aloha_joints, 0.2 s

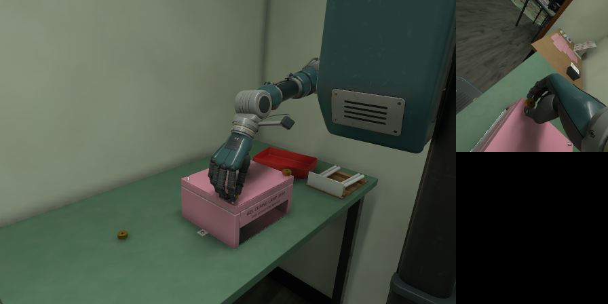R joints 66 39 -96 123 73 -47 -16, 315 52 950, -1 0 -100, -15 99 1, 17, tips 15 31 124, 21 62 125, 3 63 125, -12 57 121, -27 59 109. Torso joints 807. Camera -114 592 1322, 60 -71 -36, -76 -65 3
[1.153, 0.679, -1.681, 2.153, 1.266, -0.818, -0.275, 0.18, 0.015, 0.031, 0.124, 0.021, 0.062, 0.125, 0.003, 0.063, 0.125, -0.012, 0.057, 0.121, -0.027, 0.059, 0.109, 0.807]

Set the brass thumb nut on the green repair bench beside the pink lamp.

[1.171, 0.685, -1.669, 2.170, 1.283, -0.832, -0.266, 0.03, 0.016, 0.041, 0.122, 0.020, 0.057, 0.124, 0.004, 0.059, 0.124, -0.012, 0.058, 0.122, -0.027, 0.059, 0.109, 0.807]
